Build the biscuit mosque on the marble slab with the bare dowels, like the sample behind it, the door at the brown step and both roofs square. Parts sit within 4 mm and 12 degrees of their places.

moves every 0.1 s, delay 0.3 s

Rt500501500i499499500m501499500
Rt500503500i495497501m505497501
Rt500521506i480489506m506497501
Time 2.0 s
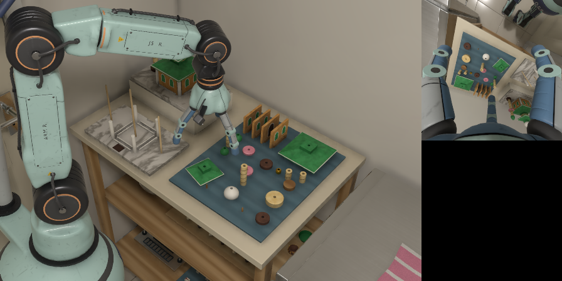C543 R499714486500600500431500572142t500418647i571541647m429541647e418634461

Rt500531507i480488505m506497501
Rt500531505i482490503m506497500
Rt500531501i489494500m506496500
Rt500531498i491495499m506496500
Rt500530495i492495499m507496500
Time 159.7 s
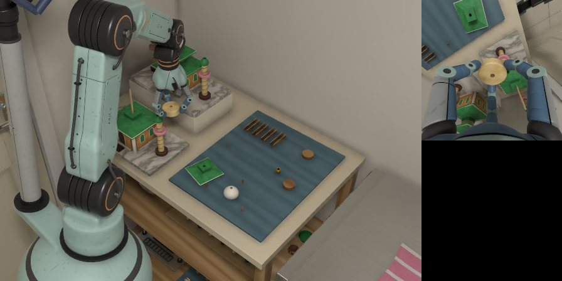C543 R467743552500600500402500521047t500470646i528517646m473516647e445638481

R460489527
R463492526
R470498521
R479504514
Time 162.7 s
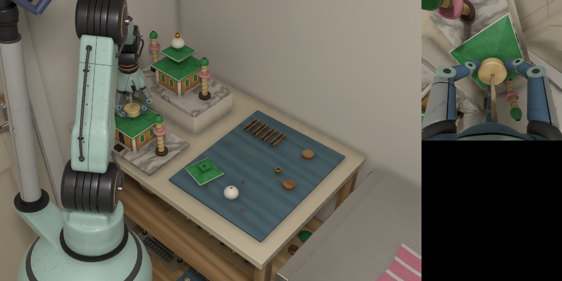C543 R440763571498600499402499520050t500468647i529517647m471517647e441647504

R529471477500512500500
R536479473500514500500t500499500
R539488471499515499500
R541496470499516499500
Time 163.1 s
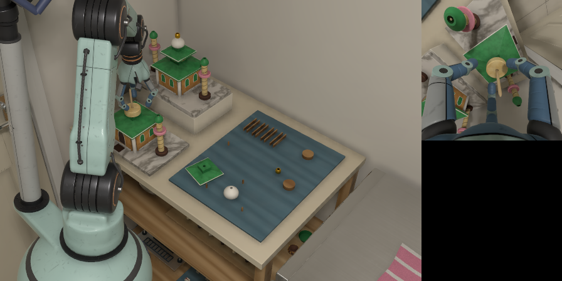C543 R448750565498600499405498531058t500463647i532519647m468519647e443641492

R541503471499517499500
R541511472499517499500
R540516473500517499500
R539521474500517499500
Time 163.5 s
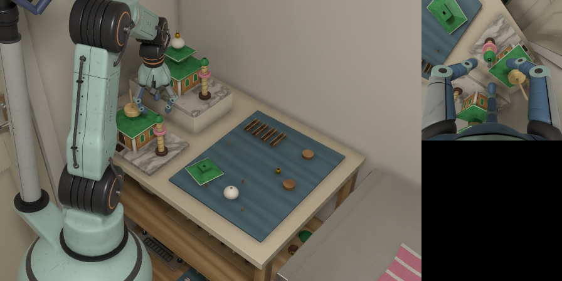C543 R465747552498600499415499553059t500463647i532519647m468519647e445638482

R536525475499516499500
R534530478499515499500
R532534481500514499500
R526537483500511499500
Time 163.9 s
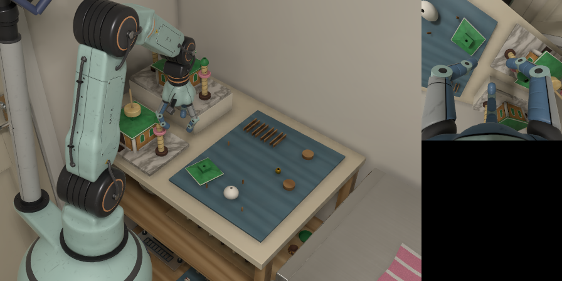C543 R481756540498600500431499572059t500463647i532519647m468519647e450639482

R520536487500508499500
R513531492500505499500
R506524496
R502514499
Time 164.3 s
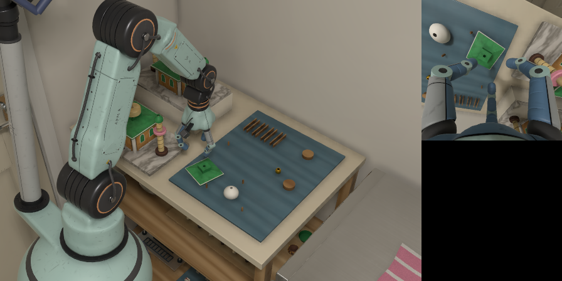C543 R493772533499600500444499583059t500463647i532519647m468519647e459644489

hold
R500500500
hold
R500502500t500505500i496497500m505497500
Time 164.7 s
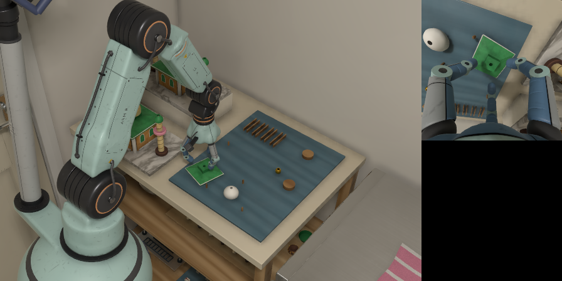C543 R495778532499600500446500584059t500463647i532519647m468519647e462646492

R500510500
R500518499t500505500i496497500
R500519499t500505500i496497500m505497500
R500515500t500505500i496498500m505497500
R500508500t500505500i495498500m505497500
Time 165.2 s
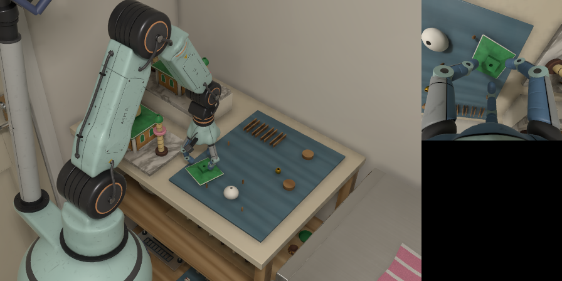C543 R495781531499600500446500584050t500467647i529517647m471517647e464648495

R500503500t500505500i495498500m505497500
Rt500505500i496497500m505497500
Rt500505500i496497500m505497500
Rt500505500i499500500m505497500
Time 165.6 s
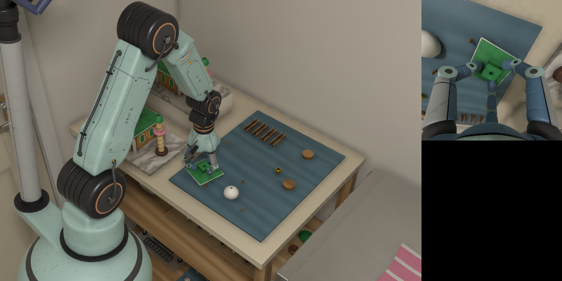C543 R495787531499600500446500584039t500473647i525514647m477513647e466650497

Rt500501499i498500499m502499499
Rt500504498i494497497m506497497
Rt500505498i492496497m507496497
hold
hold
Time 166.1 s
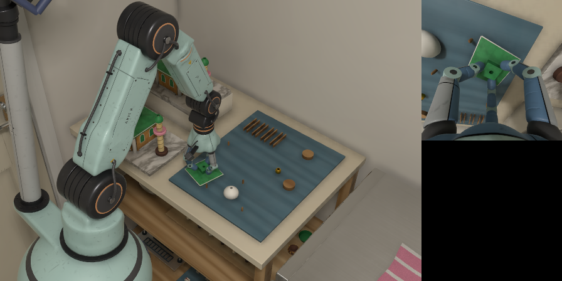C543 R495787531500600500446500584033t500477647i523513647m480512647e466650497

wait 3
R499486505
R497470511
R493463520500498500500
R489463527500497500500
R486464531500496500500
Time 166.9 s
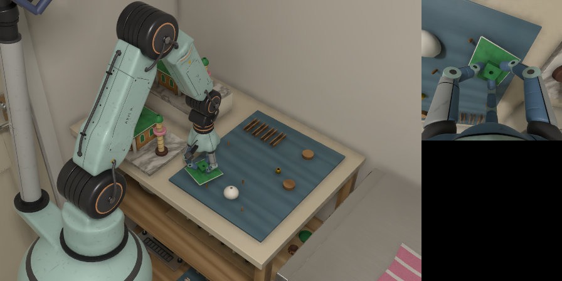C543 R495782533499600500446500584031t500477647i522512646m480511647e463647494

R483465533500496500500
R481467532500496500500
R478467532500495500500
R475468531500495501500
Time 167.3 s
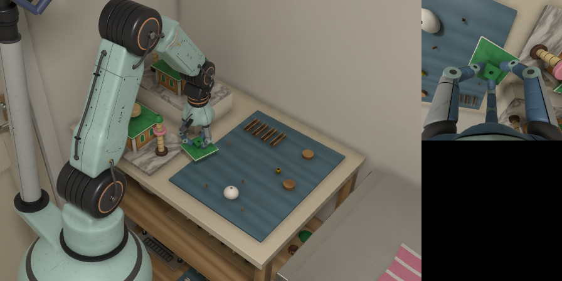C543 R490766545500600500442500581031t500477647i522512646m480511647e456644492

R473470529500495501500
R470470527500495500500
R467471524500495500500
R464472521501495501500
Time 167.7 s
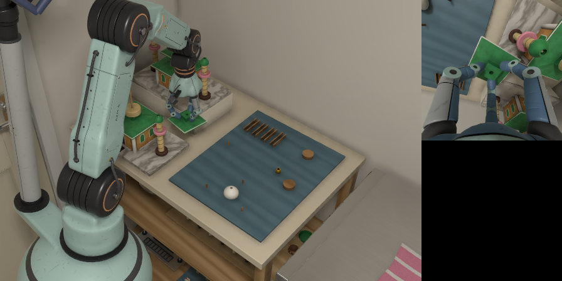C543 R480752558500600499436501577031t500477647i522512646m480511647e451643492

R462474518501496501500
R460476514500496501500t500504498i494496498m507498497
R457479511500495500500
R457485506500496500500
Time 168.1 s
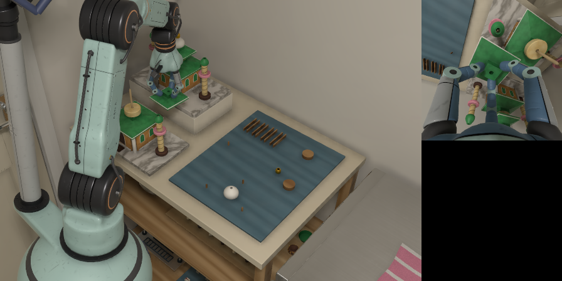C543 R465739569500600500431500572031t500477647i522512646m480511647e446642492

R460492501500497501500
R469501498500498501500
R480508497
R491507498
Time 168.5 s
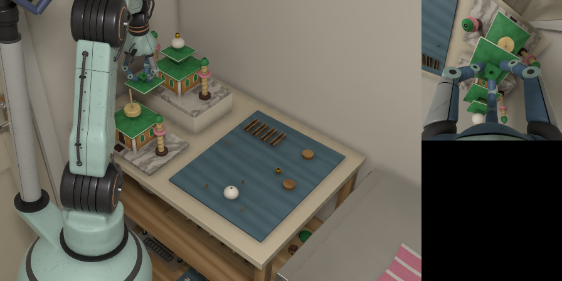C543 R447732573501600499426501568031t500478646i523512647m481512647e441641491

hold
hold
hold
R501506500500501502500
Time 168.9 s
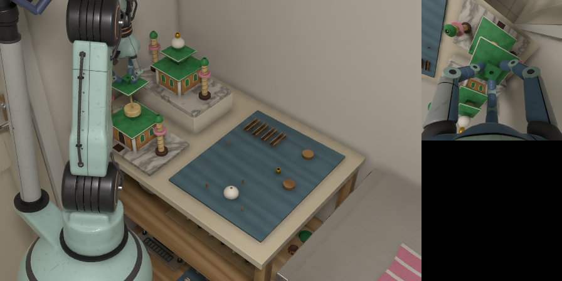C543 R439734572500600499426501567031t500478646i523512647m481512647e440641491

R502511499500503503500i493497498m505497498
R502512499
R501512500
R500520500
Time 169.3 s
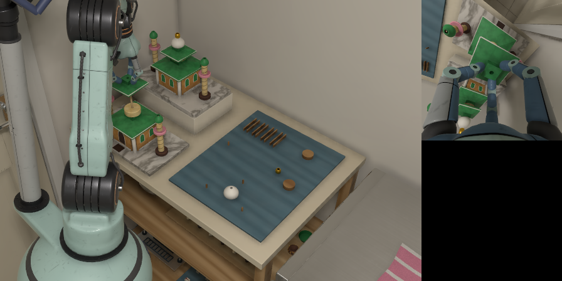C543 R439736572498600499426499568031t500478646i523512647m481512647e440641492

R500529500
R500534500
R500532500
R500521500
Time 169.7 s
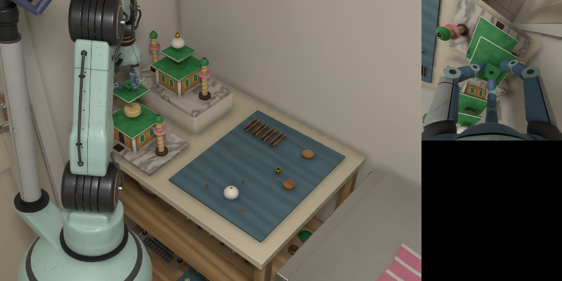C543 R440743571497600499427499569031t500478646i522512647m480511647e441642496

R500510500
hold
hold
hold
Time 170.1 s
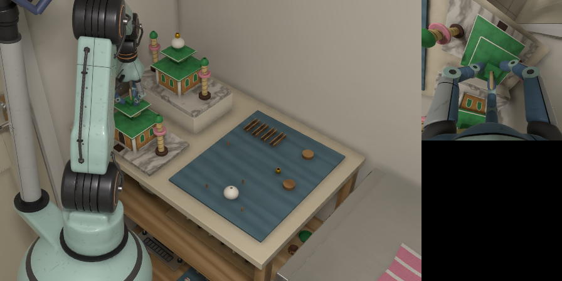C543 R440755572497600499427499569031t500478646i522512647m480511647e441645500

Rt500502499i496499499m503498499
Rt500499500i499500500m500500501
R499500500t500498500i502501500m498501500
R500498499t500496500i504502500m496502500
R504487496t500489500i509505500m490506500
R509475492t500486500i511507499m486508499
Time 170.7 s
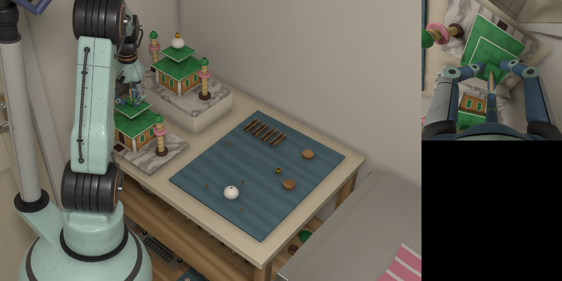C543 R440755572497600500427498569033t500476646i523513647m480512647e441645500

R521477482i508505500m489506500
R532487473500501500500t500494500m494504500
R537497468500502500500i501501500
R538503467499502499500
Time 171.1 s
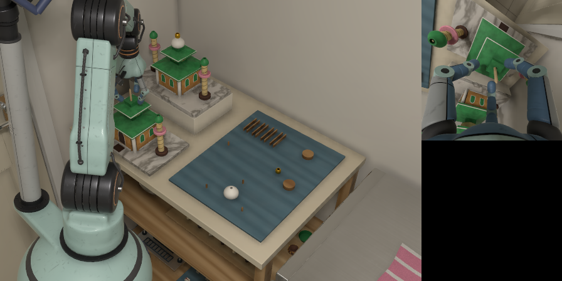C543 R444747567497600500427498569059t500463646i533518647m468518646e442641493

R538507468499502499500
R538509469499502499500
R538511469500502499500
R538513468500502499500
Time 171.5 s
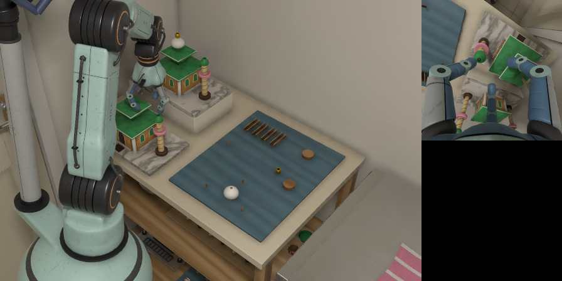C543 R460748553497600500429498571062t500461646i534519647m466520647e445638483

R538515469499502499500
R537516470499503499500
R537517471
R537518470500502498500
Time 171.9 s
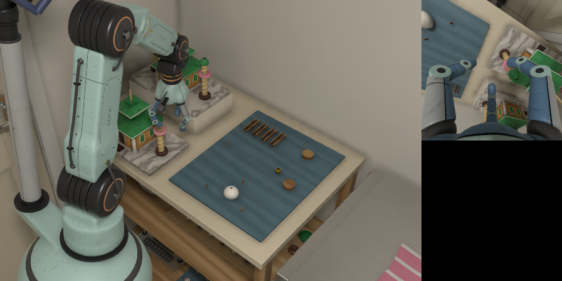C543 R477753539498600500432498573063t500461646i534519647m466520647e447638479

R537519470500502498500
R536520471499502499500
R536522472499503499500
R536524473
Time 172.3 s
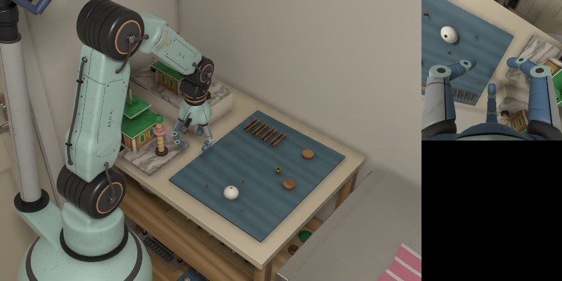C543 R493761526498600500434499575063t500461646i534519647m466520647e452639479

R533525475500502499500
R529524478
R521523484499501499500
R512520491
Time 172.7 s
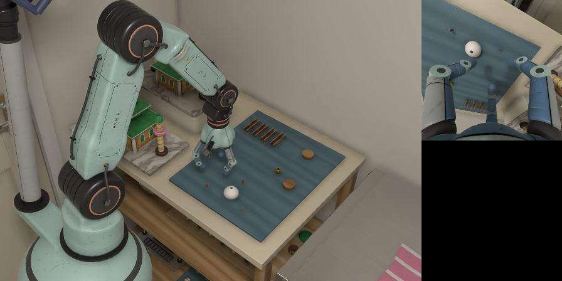C543 R508771514498600500437499577063t500461646i534519647m466520647e462643482

R506512496
hold
R500500500500500499500
hold
